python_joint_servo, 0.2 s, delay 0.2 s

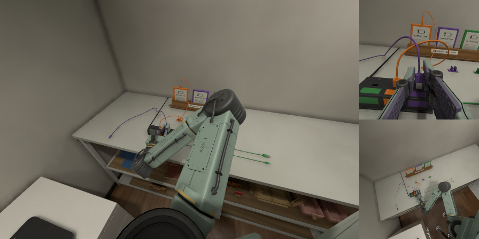R joints 52 110 -126 142 11 -112 -50, 701 -116 75, 81 -57 -10, -57 -82 9, 15. Torso joints 604. Base. Head -20 41. Camera 235 -29 542, 71 -26 -66, -34 -94 0
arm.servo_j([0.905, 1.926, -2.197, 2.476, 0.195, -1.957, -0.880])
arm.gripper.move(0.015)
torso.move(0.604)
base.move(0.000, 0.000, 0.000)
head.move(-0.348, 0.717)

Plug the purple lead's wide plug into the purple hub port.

arm.servo_j([0.900, 1.917, -2.208, 2.466, 0.187, -1.956, -0.877])
arm.gripper.move(0.000)
head.move(-0.346, 0.717)
